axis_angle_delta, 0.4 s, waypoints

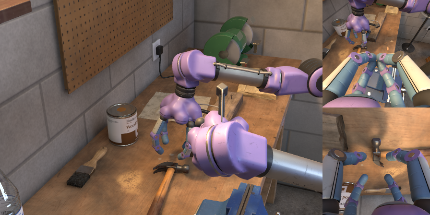R 815 -131 87, 19 3 -98, 85 49 18, 72, tips 0 -46 179, 46 0 179, 0 46 179, -46 0 179. L 719 149 279, -9 -88 -47, -74 -26 63, 5, tips 0 13 178, 11 1 178, 0 -12 178, -11 1 178. Camera 847 1001 802, 0 -89 -45, -100 1 -2

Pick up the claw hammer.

right position: 0.4 0.8 -2.5; rotation: 0.61 0.61 0.50 1.5; gripper: 7.2; thumb: 0.0 0.0 0.0; index: 0.0 0.0 0.0; middle: 0.0 0.0 0.0; ring: 0.0 0.0 0.0
left position: 0.0 0.0 0.0; gripper: 0.0; thumb: 0.0 -0.2 -0.1; index: -0.3 0.0 -0.2; middle: 0.0 0.3 -0.2; ring: 0.3 0.0 -0.2
